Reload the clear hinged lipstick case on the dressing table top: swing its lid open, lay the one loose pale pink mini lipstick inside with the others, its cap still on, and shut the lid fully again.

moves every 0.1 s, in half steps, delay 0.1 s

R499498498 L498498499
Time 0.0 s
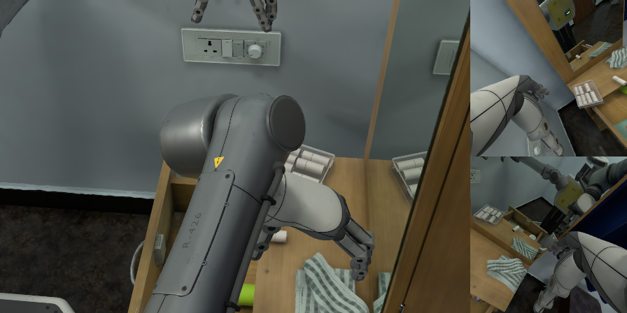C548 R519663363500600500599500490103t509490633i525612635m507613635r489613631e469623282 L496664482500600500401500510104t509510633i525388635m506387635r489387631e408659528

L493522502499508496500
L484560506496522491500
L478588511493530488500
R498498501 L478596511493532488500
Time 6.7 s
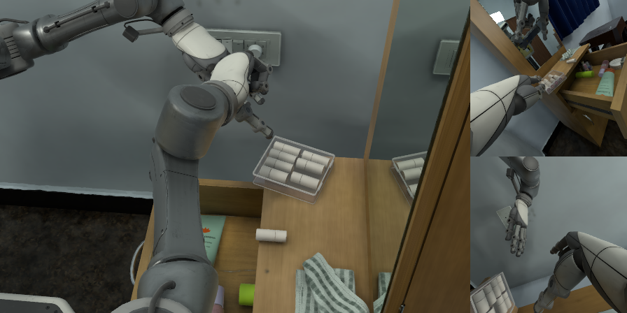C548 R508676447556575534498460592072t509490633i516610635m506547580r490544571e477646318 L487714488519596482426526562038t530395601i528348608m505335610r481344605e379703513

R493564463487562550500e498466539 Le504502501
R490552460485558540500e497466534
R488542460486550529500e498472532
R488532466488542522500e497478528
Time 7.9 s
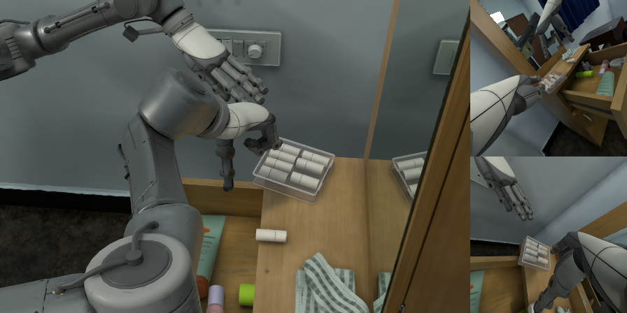C548 R504697431519598491573492568072t509490633i516610635m506547580r490544571e476635330 L487714488519596482426527562038t530395601i528348608m505335610r481344605e380704513

R509504506497486495500 L492544467491508495500
R515506512493478494500 L487574449486514492500
R519506513494476492500 L486586443484516490500
R517506513496476493500 L490580444484514490500
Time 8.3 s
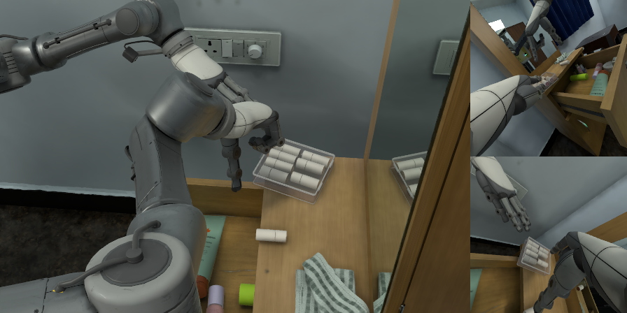C548 R507699433523597490565493576072t509490633i516610635m506547580r490544571e476635330 L485725480521594473432534565038t530395601i528348608m505335610r481344605e377710508

R518508511496476493500 L498568452488512493500
R518508511494476492500 L507554465491508495500
R520508511494476492500 L515536475
R519506513496476493500 L518520478499498498500
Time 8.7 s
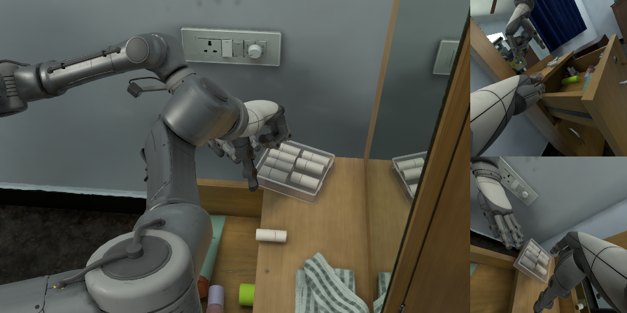C548 R511700436529595490552493585072t509490633i516610635m506547580r490544571e476636331 L486738471523591465438542567038t530395601i528348608m505335610r481344605e376718500

R517506513496474493500 L517506476501494498500
R517508513496474493500e498494514 L513500466500488500500e505522474
R517508513494476492500 L510498455500480500500e492532461
R519512513494476492500 L508498448500474500500e485538448
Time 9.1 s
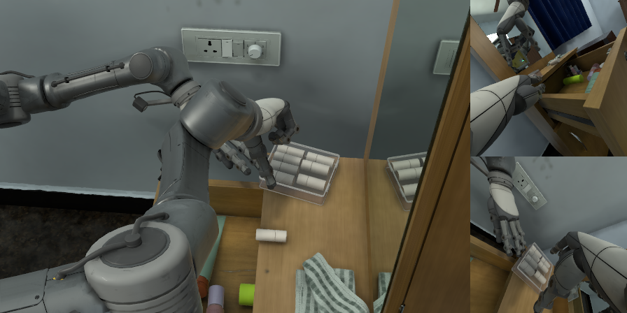C548 R516702439535593493535494593072t509490633i516610635m506547580r490544571e476635334 L490741466525590465436543564038t530395601i528348608m505335610r481344605e378722496

R521520514496476493500 L508496446501472498500
R523528514498480493500 L512496445501472498500
R520534511497488495500 L520498449501474498500
R516538510499494498500 L525498461500480500500
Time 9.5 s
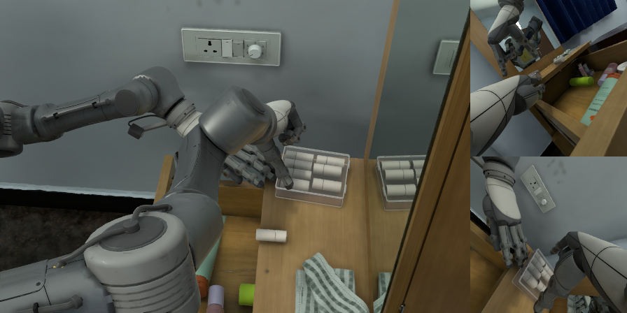C548 R521708443541591496518497598072t509490633i516610635m506547580r490544571e475636338 L493741454533590471424543548038t530395601i528348608m505335610r481343605e375730484

R512540509 L528498479
R511532507 L532498490
R505516503 L528498495i501497496
L521498497i501497495
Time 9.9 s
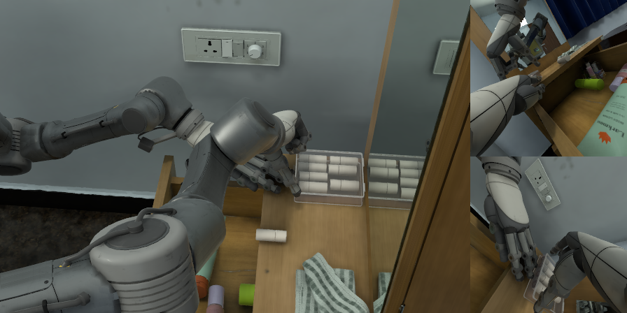C548 R524715445542591496516497599072t509490633i516610635m506547580r490544571e474642342 L500741450534590473421543543038t530395601i529347608m505335610r481344605e381735476

L511498497i500497495
Li500497496
Lm497497497r497497497
L505498497i500498497m496496496r496497496
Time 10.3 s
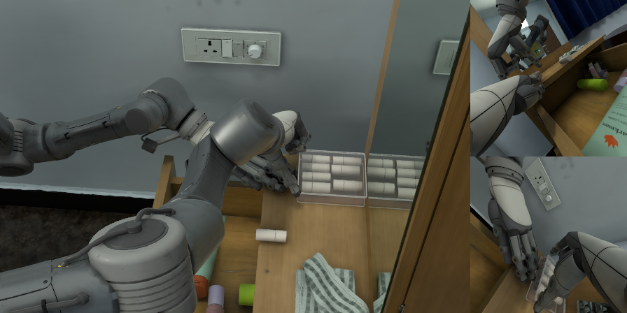C548 R524715445542591496516497599072t509490633i516610635m506547580r490544571e474643342 L501741450536589473421545542037t530395601i529347607m507337613r483346608e382735476

R499498498 L505498497503500505500m496496495r496496496
Lm495497496r495496495
R497496497
L507498498m495495494r494493491
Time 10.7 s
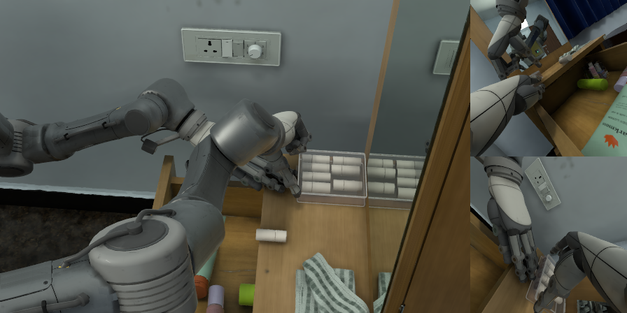C548 R524716445542591496516497599072t509490633i516610635m506547580r490544571e474643342 L501741450537589473422545543037t530395601i528348608m507337613r483346608e382735475

Lm495494493r495495493
R501498498 Lm494494492
Lm494494492r495496493
Lr494495492
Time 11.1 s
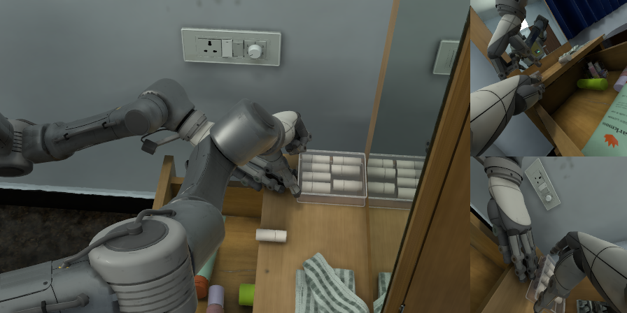C548 R524715445542591496516497599072t509490633i516610635m506547580r490544571e474643342 L501741450537589473422545543037t530395601i528348608m506337612r482345608e382735476

R499500498 Lm494495494r494495492
R499514502 Lr494495491
R498534508 Lm494495494r494495491
R497540510 Lm494494494r494495490
R499536504 Lm493494493
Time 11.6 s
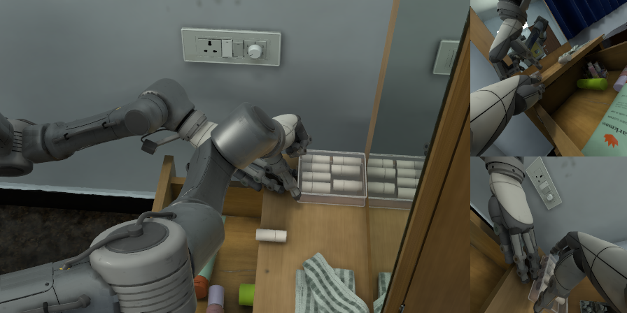C548 R524719445542591496516497599073t509490633i516610635m506547580r490544571e474646343 L501741450537589473422545543037t530395601i528348608m506337612r482345608e382735476

R500528500 Lm493493491r494495489
R500522500 Lm494496494r495495491
R500512500t500503501 L507496498m494492489
R501508498500498500500 Lm494492489
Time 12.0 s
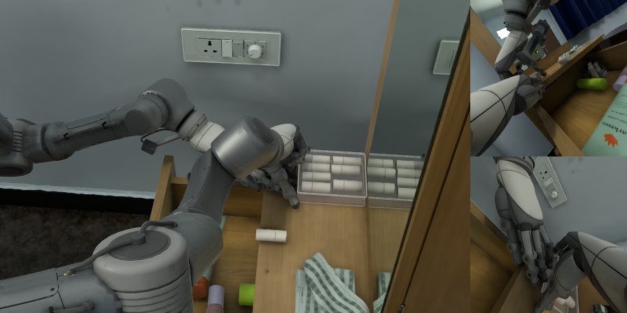C548 R524724446542591496516497599075t508487632i515610635m506547580r490544571e473651344 L501741450537589473422545543037t530395601i528348608m505336613r480344602e382735476

R501508498t501505502i502503499 Lm494492488r496495495
Rt501506502i502504499
Ri503504499 Lm494493489r497497497
R502504499t501507502i503505499 Lm494493489r497496497
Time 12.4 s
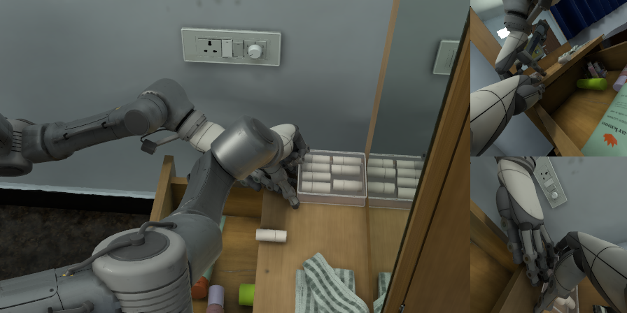C548 R524725446543590496515497599075t508487632i515610635m506547580r490544571e473651344 L501741450537589473422545543038t530395601i528348608m504334611r480343601e382735476

R507496498t501507502 Lm494497495r497497497
R509490496502500501500t501508503 Lm494494489r497497497
R511486497i501499500e501486504 Lm495497494r497497497
R509486498t501509503i499499500 Lm495494489r497497497
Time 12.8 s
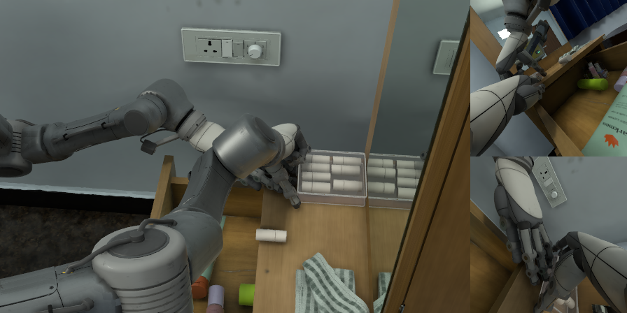C548 R524724446542591496516497599077t508487632i518614634m506547580r490544571e473650344 L501741450538589473422546543038t530395601i528348608m504334610r480343603e382735475

Ri499500500 Lm495498494r497497498
Rt502512504 Lm495494489
Rt502513504i499502499 Lm495496490
Rt502513504 Lm495497492r497499498
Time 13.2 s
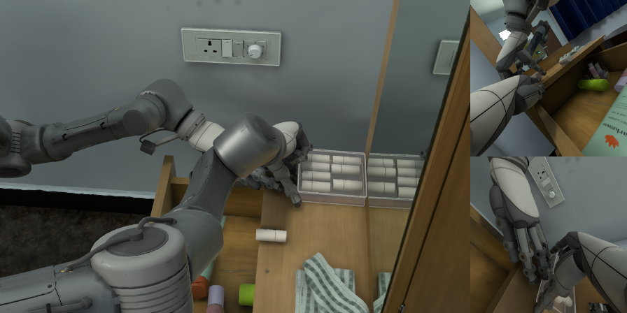C548 R525723446542591496517496598077t508486632i517612635m506547580r490544571e473649344 L501740450539588473422547542039t530395601i528348608m504333607r481342604e381736475

R506498500t501506502i499497501 Lm496496492r497498498
R509500498t501504501i500494501 Lr497499499
R509502498t501504501i500491501 Lm497496496
Rt501513504i500492502 Lm497496497
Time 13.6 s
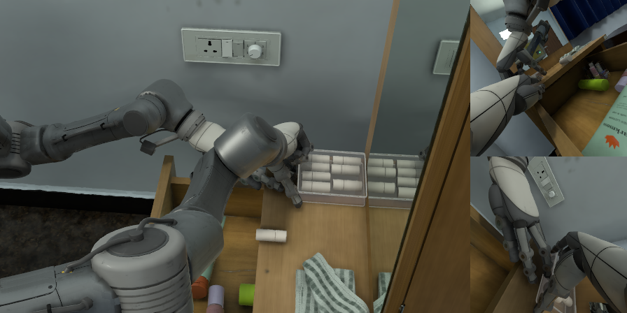C548 R525723446542591497517496598077t508485631i516611635m506547580r490544571e473650344 L501740450539588473422547542039t530395601i528348608m503332602r481342604e381736475

Rt501533506i500477503m501500497r500500498 Lm498497498r496501501
Rt502552504i501460501r500500497 Lm498497498
Rt503559503i502454499m500500496r500500497 Lm498497498r497501501
Rt503557502m500500497r500500497 L507498496m499497498r498501501
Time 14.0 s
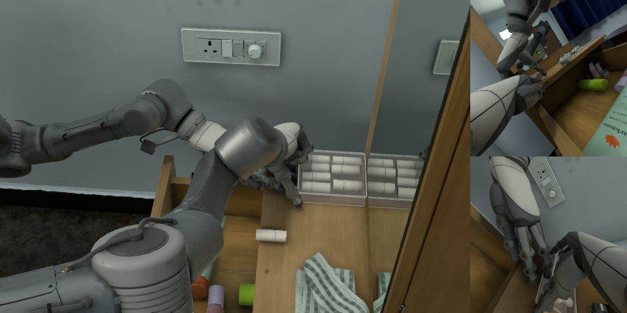C548 R525723446542591497517496599074t508486632i517605636m507547579r490544570e473650345 L501740450539588473422547542039t530395601i528348608m503333605r480343605e381735475

R509498496t503555502i502454498m500500497r500500497 L505494497m499497498
Rt503555502m500500497r500500497 L503490497m499497498
Rt503555502m500500497r500500497 L505486497502500507500m498497498r499500498
Rt502554502i502452497m500500497r500501497 L507484496501500504500m499497498r500499498
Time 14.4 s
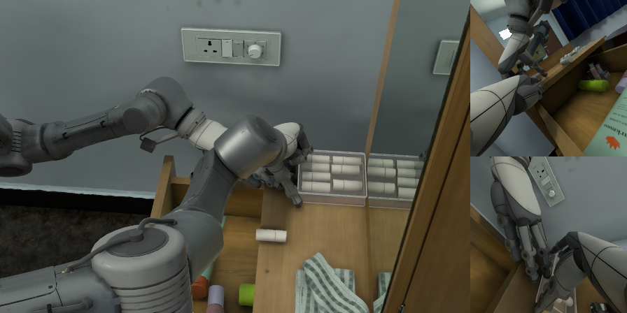C548 R525723446542591496518496598072t508487632i517604636m507547574r490544566e473650344 L501739450538588473422546542038t530395601i528348608m504334608r479345607e382735476

Rt502554502m500500497r500501497 L509484496499500504500m499495495r500496494
Rt502554502m500500497 L512484495499502502500m498495494
Rt502555502m500501497r499501498 L514482493500502500500r499495494
Rt502555503 L516482494498500499500m497492490e522502495
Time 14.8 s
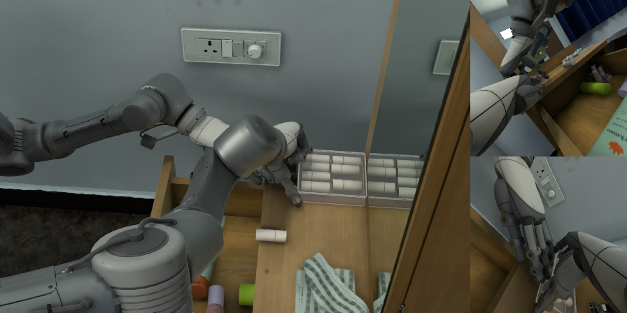C548 R525723446542591496518496598072t508487632i518604636m507547570r490545562e473650345 L501737450538588472422547541036t530395601i528348608m506339616r481347608e383735476

Rt502555502r500501499 L516480494499500498500m497490488
Rt502555502r500501499 L516482494m496488485r498491490
Rt502555503 L514486493500502500500m495486483r497489488
Rt502555502 Lm494485482r497487486
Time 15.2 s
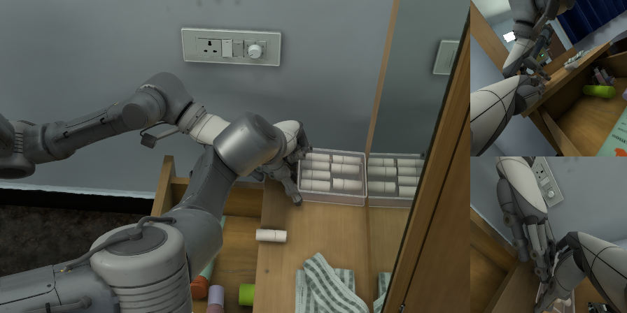C548 R525722446542591496518496598073t508487632i517603636m507548568r489546560e473649345 L502735450541587471423550540034t530395601i528348608m507344621r482351612e383736475

R509506496t502555502 Lm496488484r498491490
Rt502555502 Lm496489485
R505504495t501530505i500474501 L507492498501502502500m496489484r499491490
R497498495t500503501i500498501 L502494499503502505500m496488484r499491489
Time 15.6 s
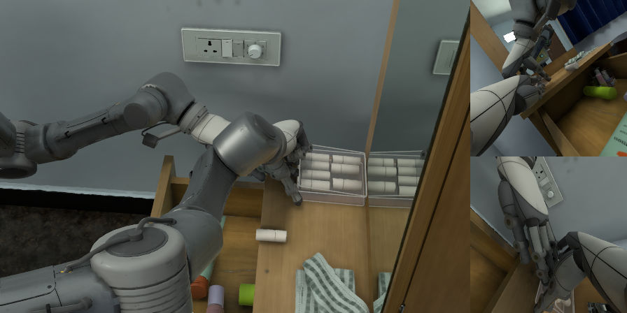C548 R525722447543590497518495598073t508486632i518603636m507548568r489546560e473650344 L503734450541586471423550540036t530395601i528348608m505338615r481347609e384736475

R488484497t500499500i500501500 L501498498m496489483r498490488
R480466497 L496500499503502505500m496490484r498492489
R473450491i500499500 L494502500503500505500m498494488
R466436479t500499500 Lm501498497r500503504
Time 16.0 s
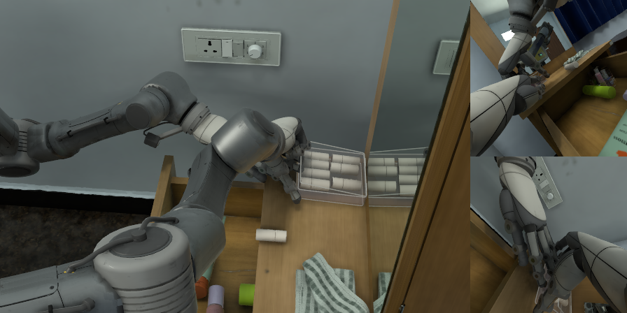C548 R524719446542591497517496599076t508484631i518605636m507548568r489546560e474646343 L503735450539588471423548541041t530395601i528348608m502329603r480337597e385735476

R459438458t500501500i499505499m500499503r500499503 L494498500m503503504r501505507
R460444433499498498500t501503501i499506498m500499507r500499506e511452428 Lm503504506r501505506
R456458416497498495500t501505502m500498508r500499506e508458415 Lm502503504r501502502
R448474408496496493500i499502499m500500507r500499506 Lr501503503
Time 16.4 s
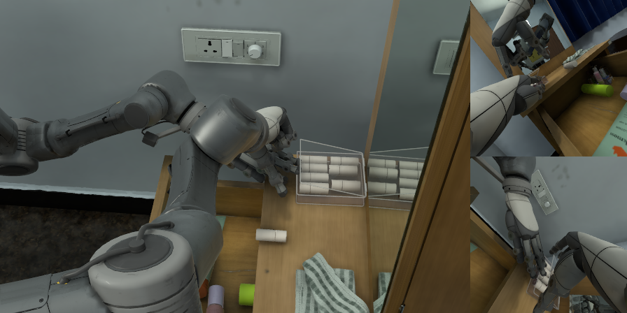C548 R516707438543590497515496599077t508485631i518610635m507547571r489545563e476637331 L502735450538588472422547541039t530395601i528348608m504332608r480344606e384735476

R436486406492494490500m500500505r500499505 Lr500499498
R432490407491494487500t500501500r500499504 Lr500498497
R443492425492494490500m500500502 Lm500498498
R470496459 Lr500498496
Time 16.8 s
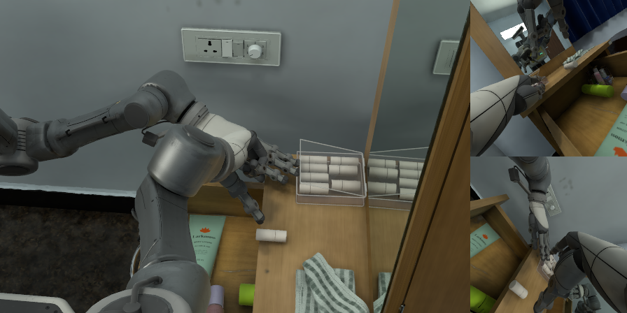C548 R505703419551586495511499599071t509490633i517608636m507547579r489544570e477633312 L502735450538588472422547541038t530395601i528348608m505334611r481345607e384735476

R491498487498500499500 Lr500498496
R498500499r500500501 Lr500498496
Lm500501500r500498495
R499506498500500494500t501506501i499500500 L501492498503500503500r500498495
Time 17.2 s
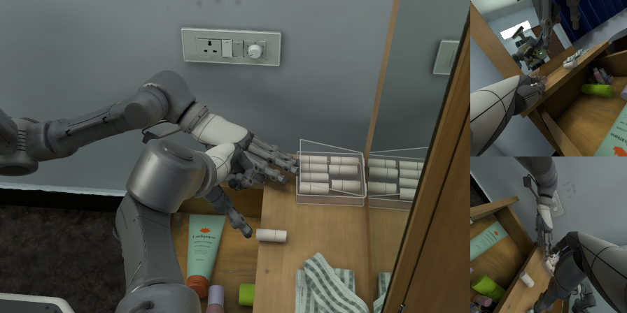C548 R501702414553585495510500600071t509490633i517608636m507547580r489544571e476633307 L502735450538588472422547541039t530395601i528348608m505333608r481344606e384735476

R501520498498500483500t502510501i500496500 L506478500509498506500m500501501
R501532498497500472500t502512501i500493500 L512464501511498507500r500500501
R498536499496500468500t502511500i500491499e506552516 L519452499507498504500r500502504
R498536499496500468500t502510500i500491499 L526442497503500503500r500502503
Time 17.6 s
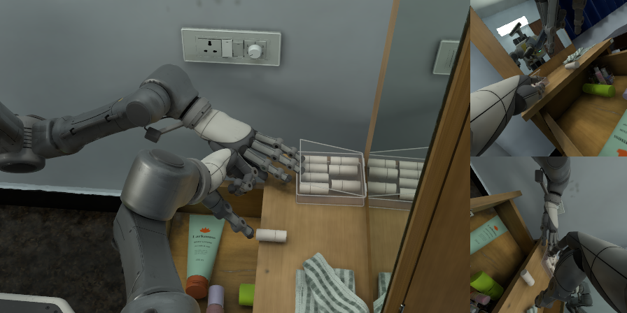C548 R502706414561579494510500599059t510500634i516603636m507547580r489544572e477639308 L504732450535591476420542543039t530395601i528348608m505334609r481342602e389734478

R498536499496500468500t502510500i500490500 L536430495502500501500r500501501e574484516
R499530498497500472500t502511500i500490500 L547428494e584482512
Rt502511500i500489500 L556434492e589478509
R498502499t502510500i500489500 L558444493e583476506
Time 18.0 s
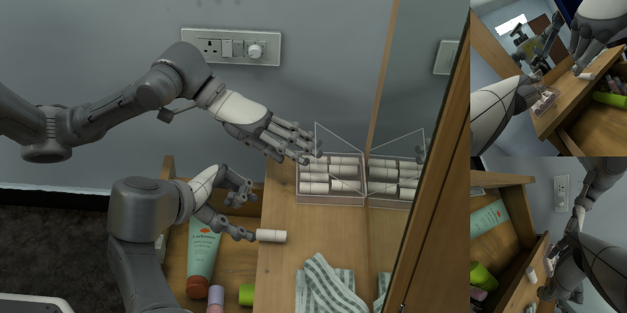C548 R503713414577563492510500599040t512512634i516590636m507547580r489544572e477649312 L511719450534591478419540543038t530395601i528348608m505334610r481344605e403731481

Rt501508500i500489500 L554456492
Rt501507500i500495500 L539470494
Rt500499500i500496500 L518482496
Rt500501500 L488488505502498501500
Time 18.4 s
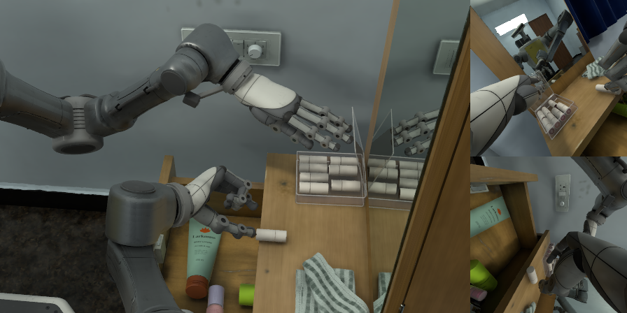C548 R503713414578562492510500599022t514524634i516578635m507547580r489544572e477650312 L523710449534592478419540543038t530395601i528348608m505334610r481344605e418726483

Rt500501500i500496500 L457490522501496502500
Rt501513498i501487497m500500498r500500498 L435488543503494505500
Rt500501500i499500500m500500501r500499500 L428486560506492508500
Rt500499500m500500501 L431482573508490510500e453482543
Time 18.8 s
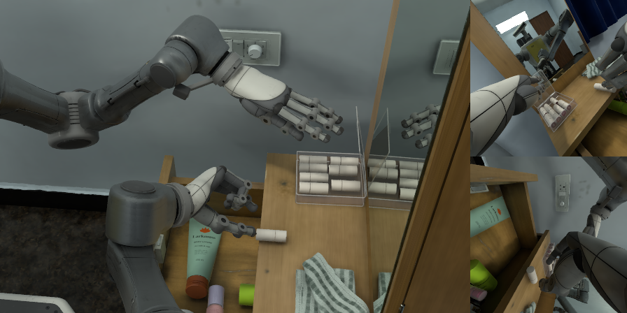C548 R503713414578562492510500599016t515527634i517572635m507547579r489544571e477650312 L516708453533592480417538541038t530395601i528348608m505334610r481344605e413726486

Ri499507501r500500501 L432482577509488513500
Ri500502500 L432482577509488513500
L432480577509488513500
L444484562508490510500
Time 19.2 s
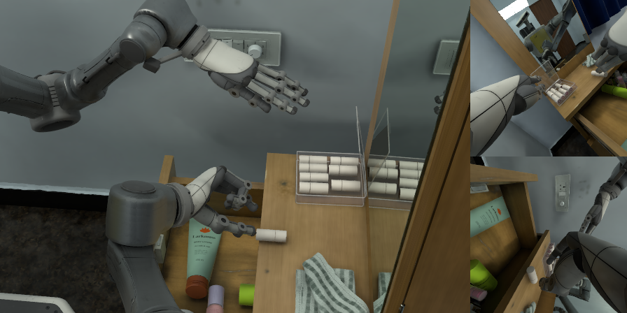C548 R503713414578562492510500599019t515526634i516576635m507547580r489543571e477650312 L501705469527596488412530536038t530395601i528348608m505334610r481344605e402721496

L470490534
L491496510
hold
hold
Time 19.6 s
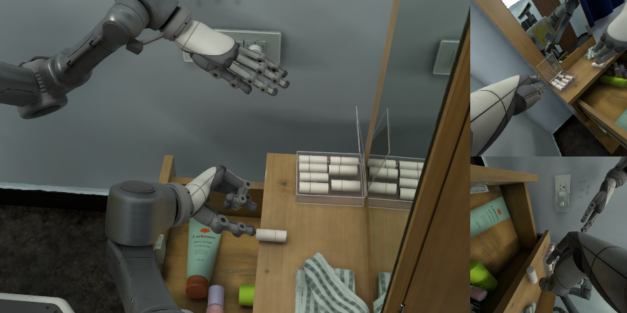C548 R503713414578562492510500599019t515526634i516576635m507547580r489544572e477650312 L494703478523597492409525533038t530395601i528348608m505334610r481344605e396718501

hold
hold
R498498501
hold
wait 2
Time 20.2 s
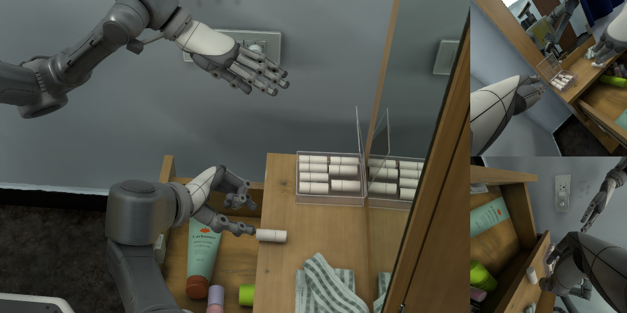C548 R502713414578562492510500599019t515526634i516576635m507547580r489544572e477650312 L494703478523597492409524533038t530395601i528348608m505334610r481344605e396718501

R505514495501498498500
R512530493
R516536494500496500500
R516534496
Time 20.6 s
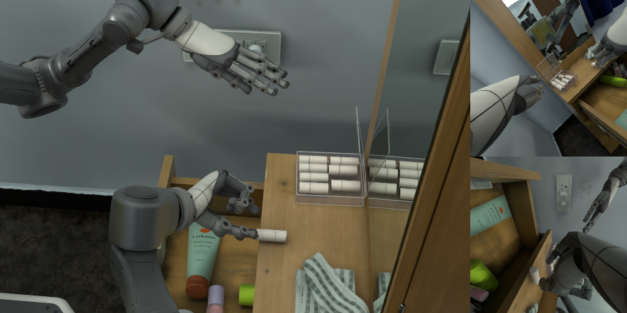C548 R504716414579561493509500600019t515526634i516576635m507547580r489544572e476653311 L494703478523597492409524533039t530395601i528348608m505334610r481344605e396718501

R511528497
R507524498
R502512499
hold
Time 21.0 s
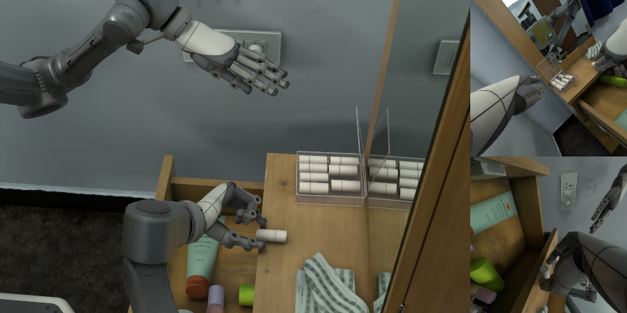C548 R507723413578562494508500600019t515526634i516576635m507547580r489544572e476658311 L494703478523597492409524533039t530395601i528348608m505334610r481344605e396718501

R499498498
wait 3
Rt500502500i500497500
Rt501504500i500496500
Ri500496500
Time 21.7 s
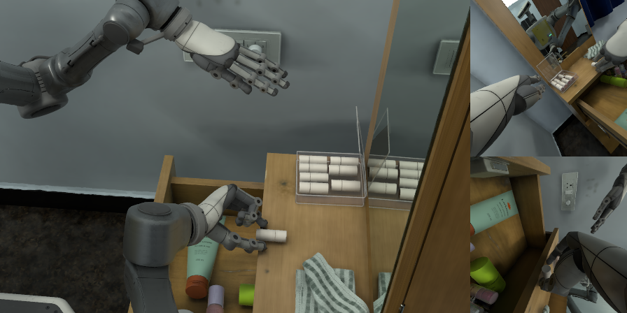C548 R507724413578562494508500600017t515527634i516574635m507547580r489544572e476659310 L494703478523597492409524533039t530395601i528347608m505334610r481344605e396718501

Rt500503500i500495500
Rt500502501i500495500
Rt500502501i500495500
Rt501503500i501495500
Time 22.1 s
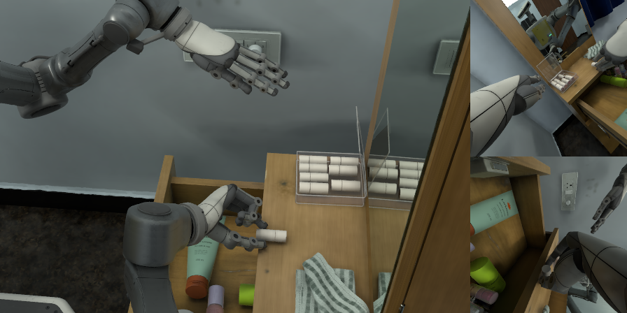C548 R507724413578562494508500600011t515530634i516569636m507547580r489544572e476659310 L494703478523597492409524533039t530395601i528347608m505334610r481344605e396718501

Rt501505500i501495500
Rt501505500i501494500
Rt500502500i500496500
Rt500503499i501494498m500500499r500500499
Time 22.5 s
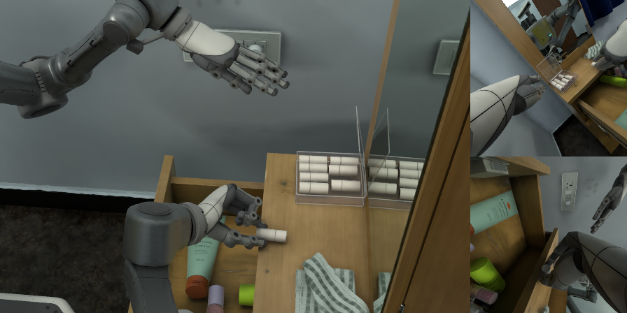C548 R507723413578562494508500600006t516534635i517566636m507547580r489544572e476659310 L494703478523597492409524533039t530395601i528347608m505334610r481344605e396718501

Rt501508497i502490496m500500497r500500497
Rt501511497i502489496m500500496
Rt501509497i502491497r500500497
Rt501510497i502490497m500500497r500500497
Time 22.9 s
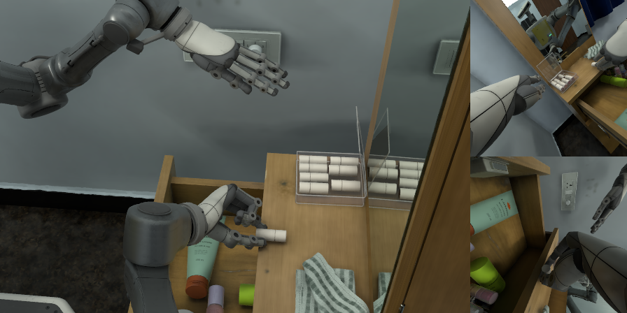C548 R507723413578562494508500600005t516534634i517565635m507547577r489544569e476659310 L494703478523597492409524533039t530395601i528347608m505334610r481344605e396718501

Rt501511497i502489497m500500497r500500497
Rt501511497m500500497r500500497
Rt500511497m500500497r500501497
Rt501511497m500500497r500501497
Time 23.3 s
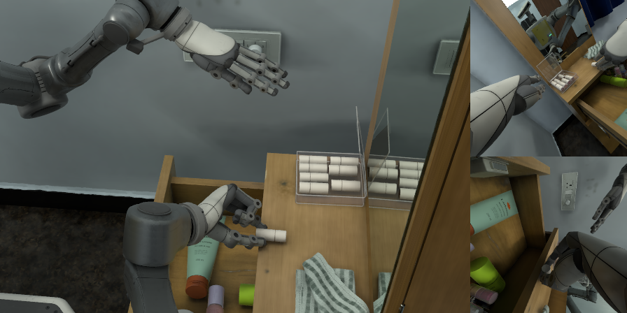C548 R507723413579562494508500600005t516534634i517565636m507547574r489544565e476659310 L494703478523597492409524533039t530395601i528347608m505334610r481344605e396718501

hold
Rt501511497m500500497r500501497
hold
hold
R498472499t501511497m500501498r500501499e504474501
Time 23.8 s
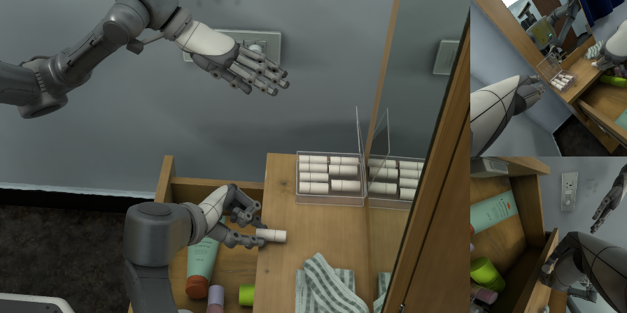C548 R507723413579562494508500600005t516534634i517565636m507547570r489545561e476659310 L494703478523597492409524533039t530395601i528347608m505334610r481344605e396718501

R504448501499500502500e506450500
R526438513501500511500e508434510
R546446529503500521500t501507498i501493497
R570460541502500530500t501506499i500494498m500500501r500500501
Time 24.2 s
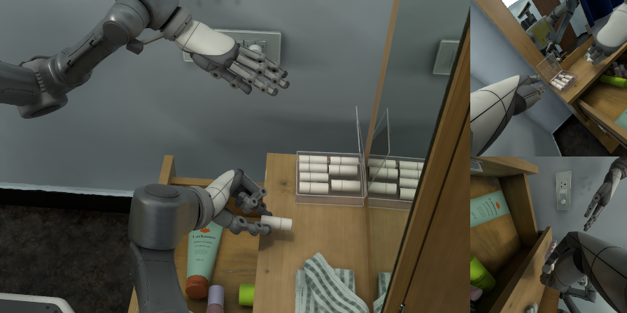C548 R509716414577564494508500600006t516534634i518565636m507548568r489546560e477650311 L494703478523597492409524533039t530395601i528347608m505334610r481344605e396718501

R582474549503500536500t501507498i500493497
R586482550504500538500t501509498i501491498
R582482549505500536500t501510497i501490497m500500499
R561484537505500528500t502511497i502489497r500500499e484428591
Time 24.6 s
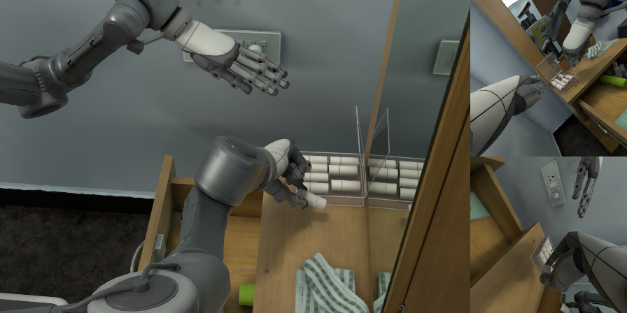C548 R527711426556583495508501600006t516534634i517565636m507548569r489546561e477637322 L494703478523597492409524533039t530395601i528347608m505334610r481344605e396718501

R539486523504500518500t501511497e481438578
R527490514501500511500t501511497e479450573
R530490510502500509500t501511497e477462572
R527490514502500509500e478480569
